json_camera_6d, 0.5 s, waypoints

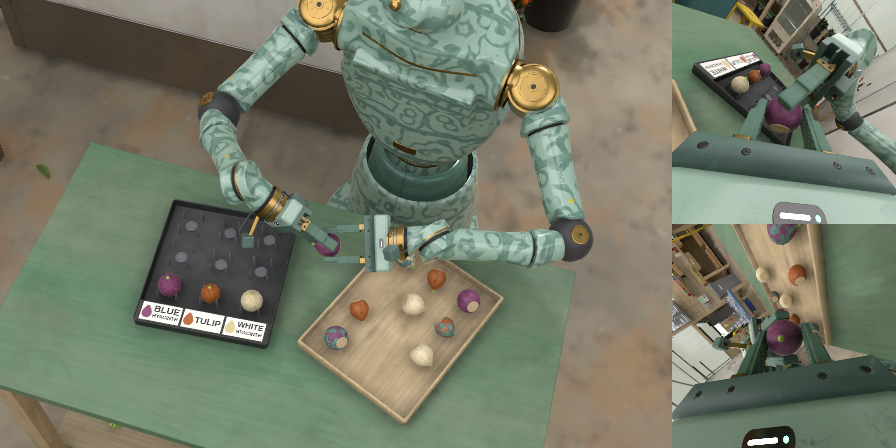R -21 40 1842, 76 57 30, -39 3 92, 46. L -13 41 1844, -99 3 17, -3 -100 2, 46. Base. Camera 1739, 3 -53 -85
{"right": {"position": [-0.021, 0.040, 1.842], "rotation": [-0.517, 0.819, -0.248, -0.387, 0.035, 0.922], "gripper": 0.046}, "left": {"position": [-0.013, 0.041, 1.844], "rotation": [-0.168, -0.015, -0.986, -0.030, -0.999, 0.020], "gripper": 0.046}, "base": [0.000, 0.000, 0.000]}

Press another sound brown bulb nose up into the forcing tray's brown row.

{"right": {"position": [-0.027, 0.040, 1.842], "rotation": [-0.518, 0.819, -0.248, -0.387, 0.034, 0.921], "gripper": 0.036}, "left": {"position": [-0.007, 0.040, 1.842], "rotation": [-0.165, -0.016, -0.986, -0.028, -0.999, 0.021], "gripper": 0.077}, "base": [0.000, 0.000, 0.000]}
